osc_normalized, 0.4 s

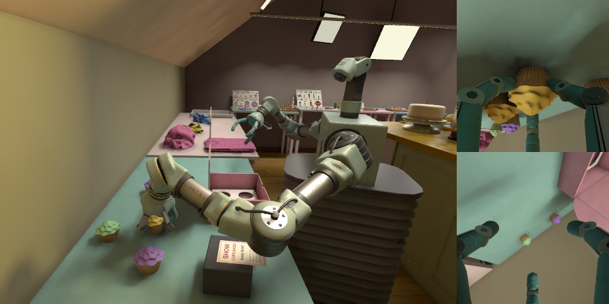R 462 -219 191, 44 63 -64, 25 60 76, 100, tips 0 -58 146, 50 29 147, -50 29 147. L 589 403 47, 38 -32 -87, 22 94 -25, 52, tips 0 32 148, 29 -18 148, -30 -18 148. Base. Camera 204 961 480, 26 -92 -30, -96 -28 4

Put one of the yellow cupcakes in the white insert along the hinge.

[0.000, 0.000, 0.000, 0.000, 0.000, 0.000, -0.41, 0.000, 0.000, 0.000, 0.000, 0.000, 0.000, 0.000, 0.000, 0.000, 0.001, 0.002, 0.106, 0.000, 0.000, 0.000, 0.50, 0.000, -0.013, -0.008, -0.030, 0.020, -0.011, 0.018, 0.012, -0.018, 0.000, 0.000, 0.000]
